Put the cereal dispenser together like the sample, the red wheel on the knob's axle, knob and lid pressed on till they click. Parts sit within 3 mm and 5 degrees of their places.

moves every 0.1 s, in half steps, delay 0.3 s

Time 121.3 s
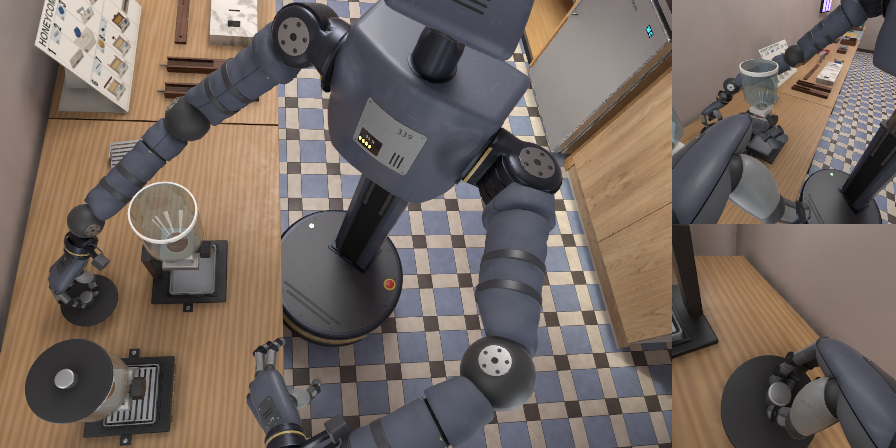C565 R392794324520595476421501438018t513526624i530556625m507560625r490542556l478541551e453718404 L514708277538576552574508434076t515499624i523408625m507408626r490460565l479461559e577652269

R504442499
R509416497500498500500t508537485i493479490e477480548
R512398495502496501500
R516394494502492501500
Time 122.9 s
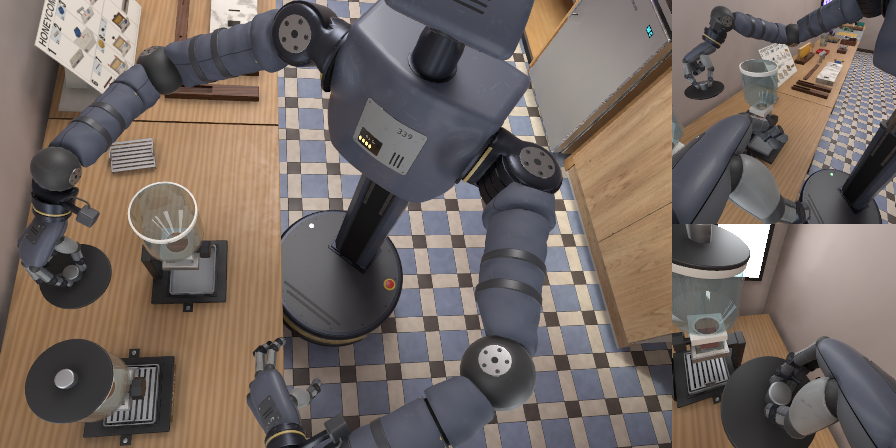C565 R409724319521596484437501423018t517526625i526559626m505559625r490543556l478542551e438698419 L514708277538576552574508433076t515499624i523408625m507408626r490460565l479461559e577652269

R561416514500488500500t503536485i493476488e485468500
R568422525501486498500
R571436540502486499500
R573454555502488501500
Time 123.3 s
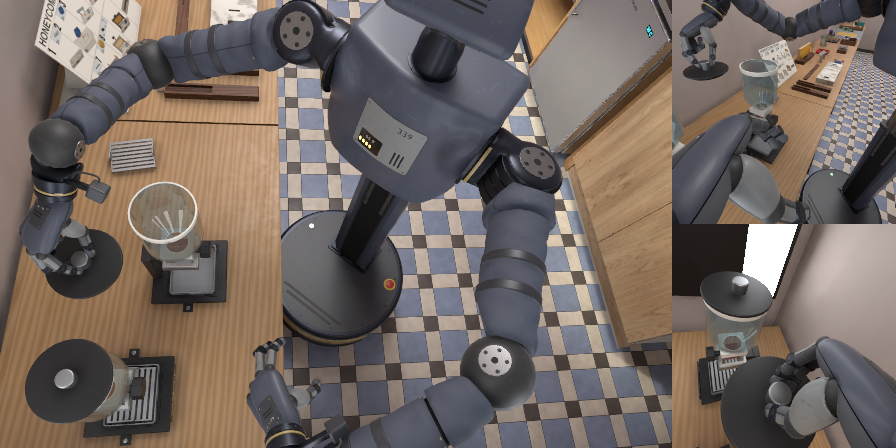C565 R421704320523596485443501418018t518526625i526559626m505559625r490543556l478542551e435692419 L514708277538576552574508433076t515499624i523408625m507408626r490460565l479461559e577652269

R572474567500488500500
R569494577501490498500
R557512575501492498500
R541528565501494498500i493476488m501487494
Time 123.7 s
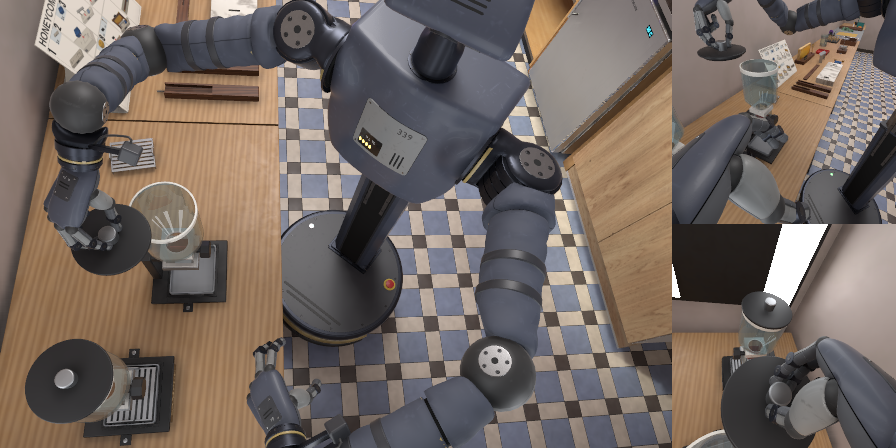C565 R436692329523597488451501413018t517525625i526558626m505559625r490543556l478542551e434688427 L514708277538576552574508434076t515499624i523408625m507408626r490460565l479461559e577652269

R526534545501496498500
R514532523
R506522508
hold
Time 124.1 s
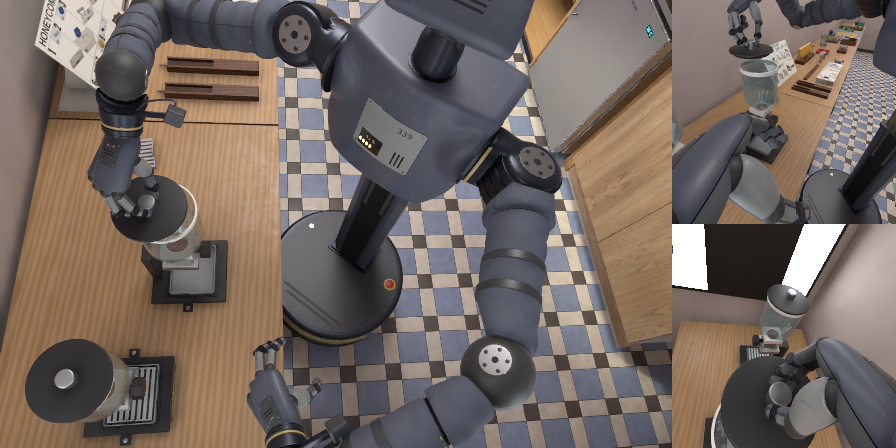C565 R447696344524597490456501410019t517525625i524559626m506559625r490543556l478542551e438683445 L514708277538576552574508434076t515499624i523408625m507408626r490460565l479461559e577652269

R500502500t503537485i496476488m499488494
hold
hold
R500504500496500501500
